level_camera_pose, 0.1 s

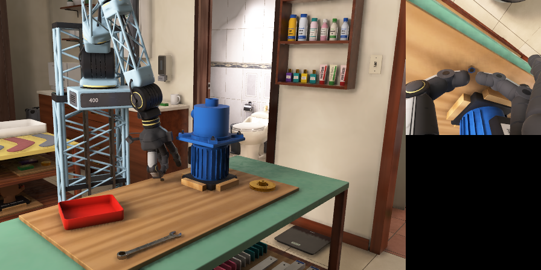R -134 404 1245, 18 98 9, 23 -13 97, 8, tips 0 -18 158, 30 100 173, 0 14 161, -30 100 173. Base. Camera 1240, 0 21 98, 100 -2 0
R466601561518598509523487597008t500500500i500500500m500500500r500500500 B500500500

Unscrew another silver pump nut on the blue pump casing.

R468590564520598505534489593013t500498500i500516490m500503500r500516490
